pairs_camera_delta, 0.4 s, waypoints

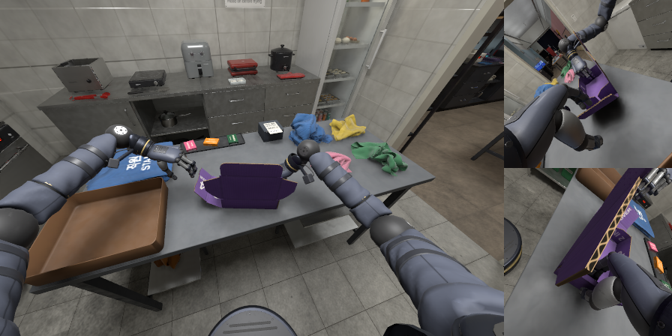R 96 96 688, 7 70 71, -100 6 4, 5, tips 16 37 123, 23 57 124, 6 58 123, -10 43 54, -22 42 50. L -252 26 620, 28 68 68, -96 20 20, 60, tips 15 -7 125, 24 -82 125, 6 -83 125, -10 -40 66, -21 -39 60. Base. Camera 1418, 0 -72 -70

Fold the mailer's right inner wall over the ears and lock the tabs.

R: position x=+1 y=+5 z=+5 rotation rx=-1.1 ry=+0.1 rz=+0.2 grip=-5 thumb thumb_x=+2 thumb_y=+16 thumb_z=-6 index index_x=-1 index_y=-7 index_z=-2 middle middle_x=+0 middle_y=-3 middle_z=-1 ring ring_x=+0 ring_y=+0 ring_z=+2 little little_x=+1 little_y=+0 little_z=+1 | L: position x=+4 y=+40 z=+41 rotation rx=-0.5 ry=+0.3 rz=-0.3 grip=-7 thumb thumb_x=+0 thumb_y=-4 thumb_z=+0 index index_x=+0 index_y=+2 index_z=+0 middle middle_x=+0 middle_y=+2 middle_z=+0 ring ring_x=+0 ring_y=+0 ring_z=+1 little little_x=+1 little_y=+0 little_z=+0
